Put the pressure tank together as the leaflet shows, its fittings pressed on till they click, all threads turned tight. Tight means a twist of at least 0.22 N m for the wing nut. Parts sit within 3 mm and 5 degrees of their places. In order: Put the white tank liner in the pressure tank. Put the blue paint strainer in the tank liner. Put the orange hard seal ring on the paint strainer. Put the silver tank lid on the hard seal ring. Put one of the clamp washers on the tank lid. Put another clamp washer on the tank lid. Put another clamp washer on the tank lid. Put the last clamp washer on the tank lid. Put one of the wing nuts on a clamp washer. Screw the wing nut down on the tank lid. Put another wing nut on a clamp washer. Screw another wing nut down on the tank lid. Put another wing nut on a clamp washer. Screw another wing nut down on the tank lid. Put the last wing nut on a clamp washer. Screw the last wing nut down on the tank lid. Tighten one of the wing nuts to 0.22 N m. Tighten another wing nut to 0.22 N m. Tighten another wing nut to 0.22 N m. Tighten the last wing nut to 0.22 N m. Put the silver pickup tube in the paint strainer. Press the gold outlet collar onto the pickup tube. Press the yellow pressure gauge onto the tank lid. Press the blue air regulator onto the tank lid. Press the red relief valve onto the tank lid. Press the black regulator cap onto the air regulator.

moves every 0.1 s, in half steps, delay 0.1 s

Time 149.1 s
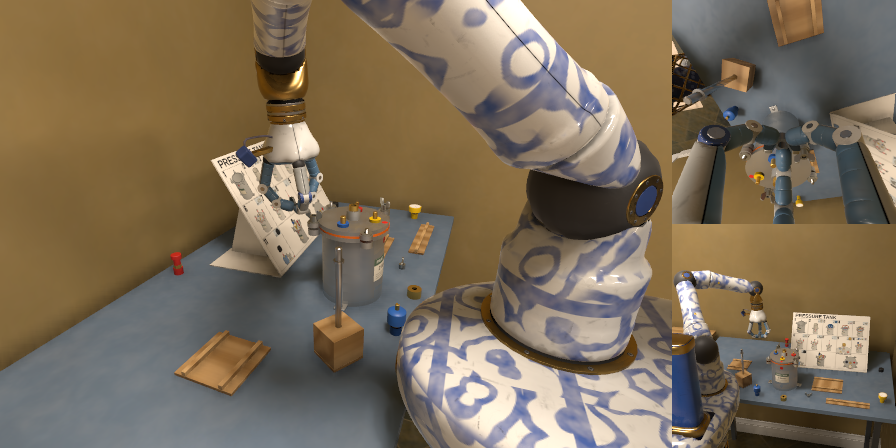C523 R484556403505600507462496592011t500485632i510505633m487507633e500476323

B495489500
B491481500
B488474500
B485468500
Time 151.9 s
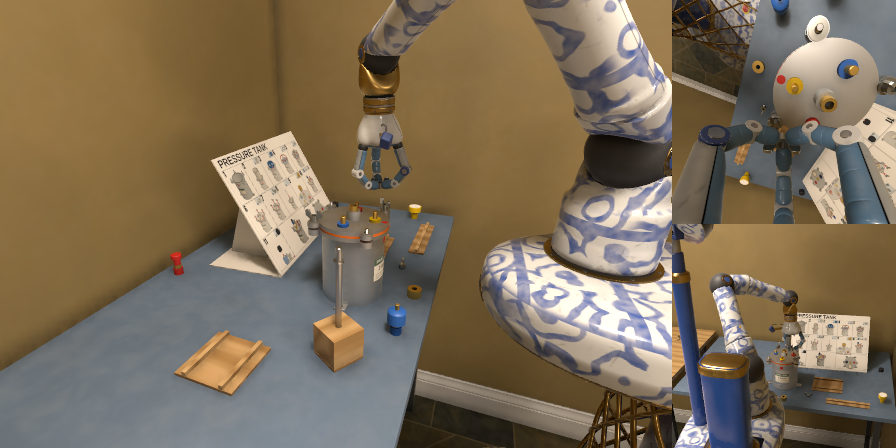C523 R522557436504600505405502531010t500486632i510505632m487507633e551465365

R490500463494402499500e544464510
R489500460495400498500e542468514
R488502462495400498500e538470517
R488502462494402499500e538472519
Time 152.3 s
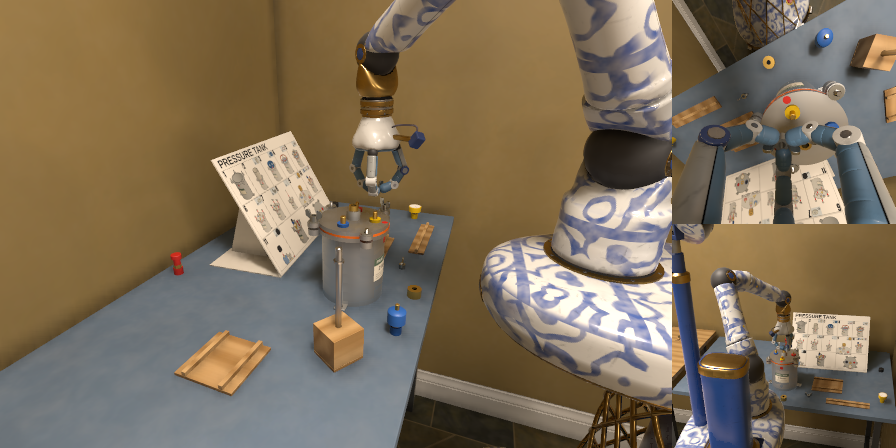C523 R519558428503600504409504458010t500486632i510505632m487507633e560458367

R490502463496402500500e535474520
R490504463496402500500e531478520
R490506463496402500500e526482520
R490506463495402502500e522486519
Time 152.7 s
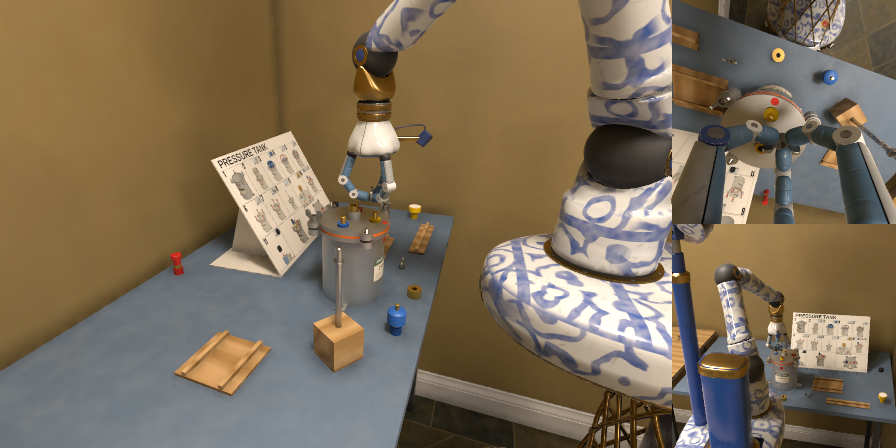C523 R517559420502600502461503408010t500486632i510505632m487507633e567453372

R490506463495404502500
R491506466497410501500
R491508470497420501500
R494508478497442501500
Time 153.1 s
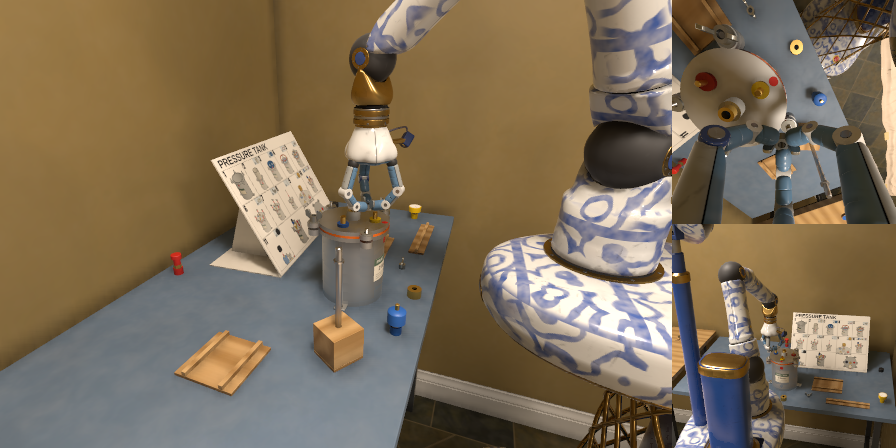C523 R515561413501600501526500404010t500486632i510505632m487507633e570451375

R495506487499464502500
R498502495499482502500
Ri495498497m508496495
Rt500504498i496498498m507496496
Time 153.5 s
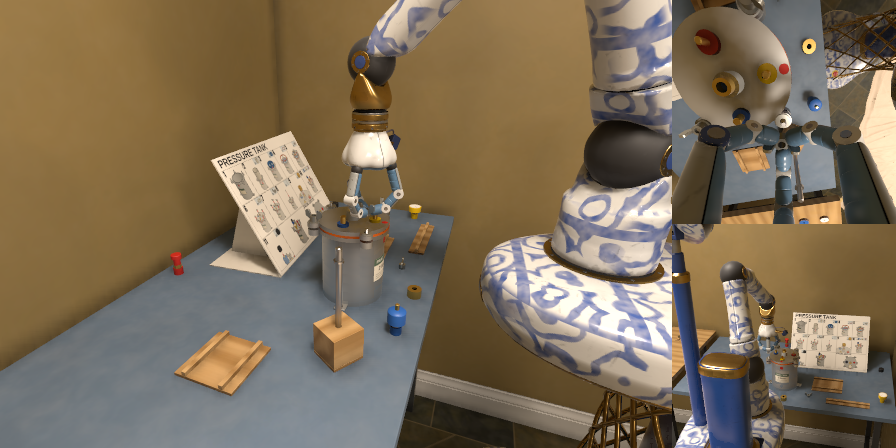C523 R514562411500600500543500410010t500486632i510505632m487507633e570451376

hold
hold
R502520501502500501500
R504538502504500502500
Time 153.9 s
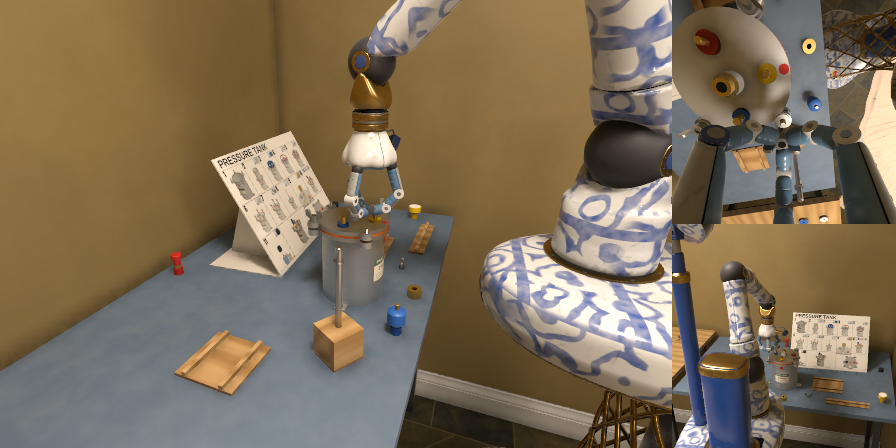C523 R515563411500600501543500410011t500486632i510505633m487507633e570451376

R504536502e480512491
R502524501i495498497m508495495e484508491
R500512500i494498496
Ri496498498m507496496
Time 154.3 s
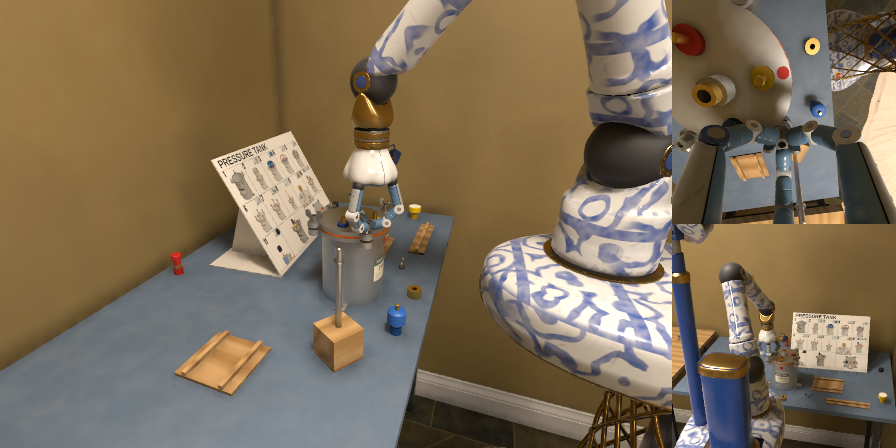C523 R515569411500600502543502410011t500485632i510505633m487507633e566453375

hold
Rm507496495
hold
R500502500500502500500
R500502500500510500500
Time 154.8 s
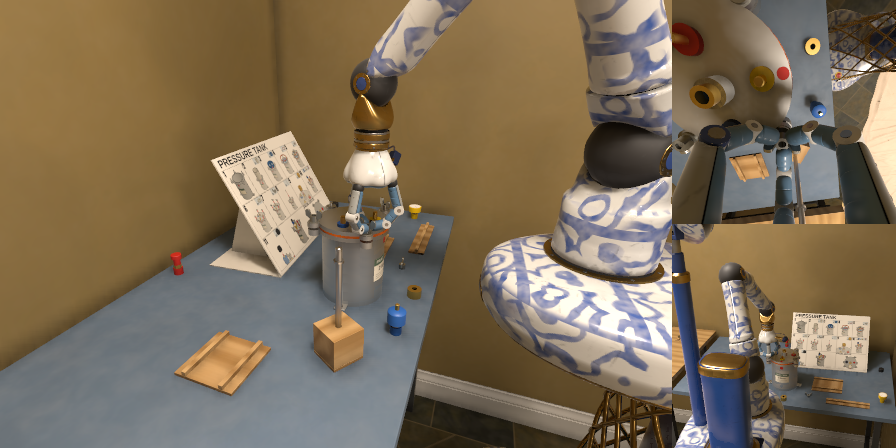C523 R515569411499600502542502409011t500486633i510505633m487507633e566453375

R501502498500544500500
R501502498500582500500
R501504498500600500500i494499496m507494495e485514465
R499504497501606498500t500505497i493499496
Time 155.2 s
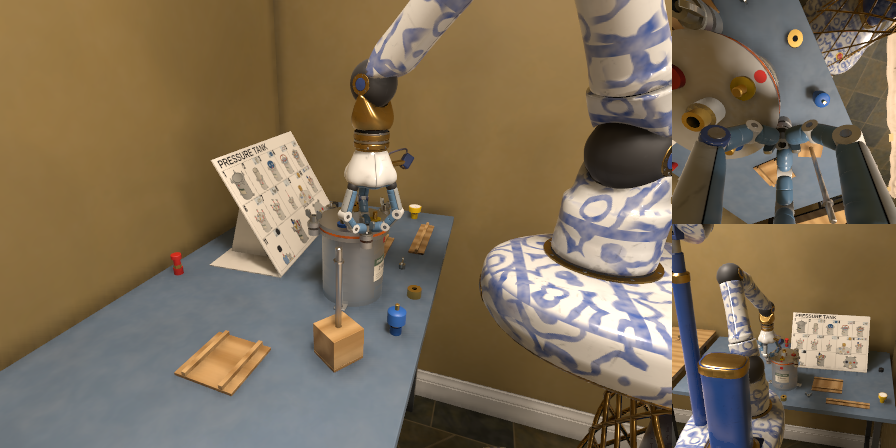C523 R515569411499600502493502400011t500486632i511504633m488508633e564455370

R499504497501606498500i492499496
R499504497501606498500e478524460
R499504497501606498500
R496504498501608498500m508494495e475530458
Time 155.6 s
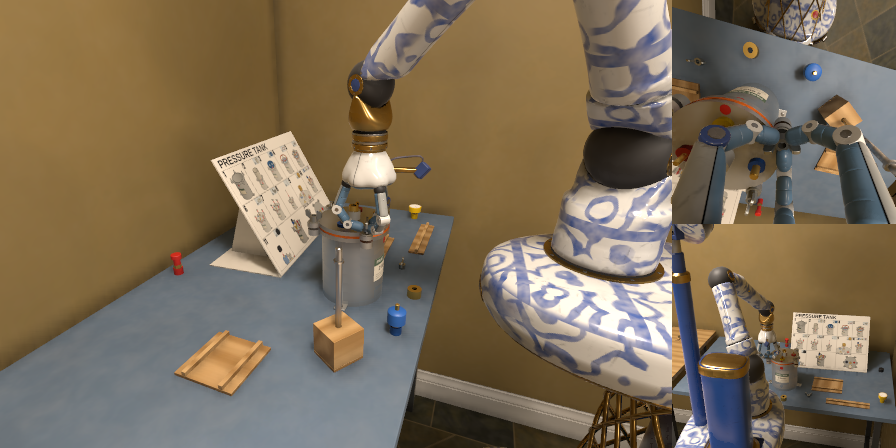C523 R514569410501600502425502434010t500486632i510504632m487507632e560459362

R498504499499608497500
R497504501501606498500e474534460
R497504501501606498500
R497504501500600500500e476536465
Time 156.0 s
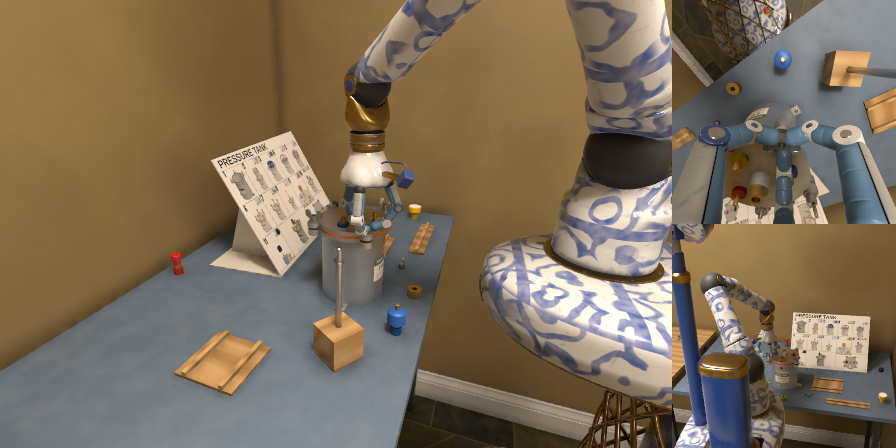C523 R514569410502600501400502506010t500486632i510504632m487507632e555466354

R497502501500564500500
R500498500
R500498500
Ri495500497m507494495
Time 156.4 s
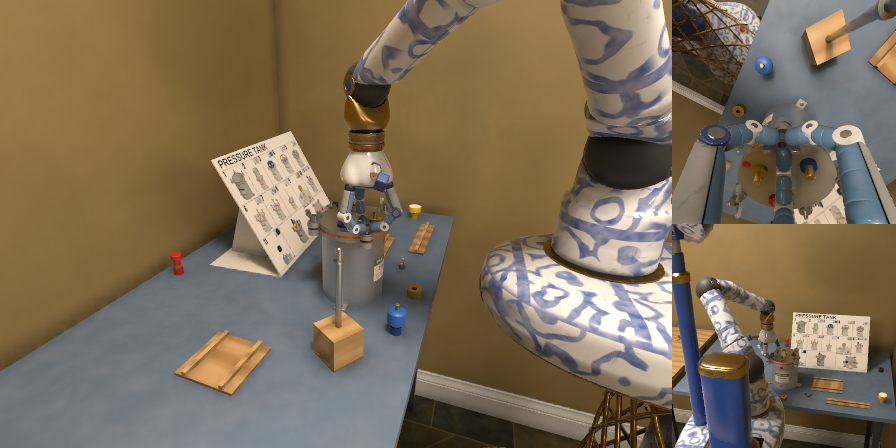C523 R514569410501600500406501534011t500486632i510505633m487507633e554469351

Rt500504498i496500499m506495496
hold
Ri496500498m507495495
hold
Rt500503498i496500498m505496496
R501498503t500501499i499500500m502499499
R502496505t500499500i501500500m499500500
